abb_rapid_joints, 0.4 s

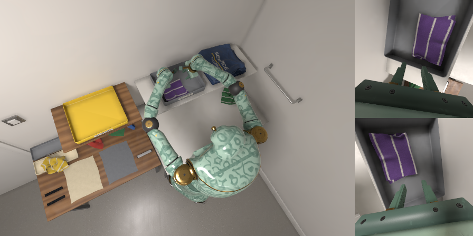R joints 98 15 -71 62 111 -111 -11, 621 -98 1287, 34 11 -93, 94 1 34, 40. L joints 101 13 -77 60 113 -108 -10, 620 78 1286, 34 -10 -94, -94 0 -34, 39. Torso joints 467. Base. Camera -13 382 2344, 32 -24 -92, -46 -89 7
T_ROB_R: MoveAbsJ [97.7,15.3,-71.4,61.7,111.4,-111.5,-10.8], vmax, fine, tool0;
T_ROB_R: g_MoveTo 40.3;
T_ROB_L: MoveAbsJ [100.5,12.9,-76.9,59.9,113.5,-107.9,-10.0], vmax, fine, tool0;
T_ROB_L: g_MoveTo 39.2;
Set_torso [467.3];
Set_base [0.0,0.0,0.0];

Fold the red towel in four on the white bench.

T_ROB_R: MoveAbsJ [97.6,15.9,-71.3,62.6,111.7,-111.6,-10.4], vmax, fine, tool0;
T_ROB_L: MoveAbsJ [100.7,12.8,-77.0,60.3,113.6,-108.1,-9.5], vmax, fine, tool0;
Set_base [-7.3,-7.3,0.0];
